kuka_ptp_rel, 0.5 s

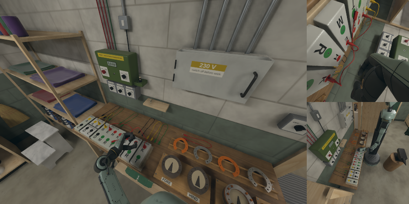R joints 24 0 112 -68 -75 -16, 375 -389 157, -61 -73 -30, 77 -64 0, 11, tips 22 35 129, 23 77 131, 8 52 89, -13 49 80. Torso joints 646. Base. Head -62 38. Camera 70 -76 839, 37 -70 -62, -88 -47 0

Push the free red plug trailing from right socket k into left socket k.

PTP_REL {A1 5.35, A2 14.51, A3 0.93, A4 33.61, A5 -15.14, A6 6.12}
GRIP(10.8)
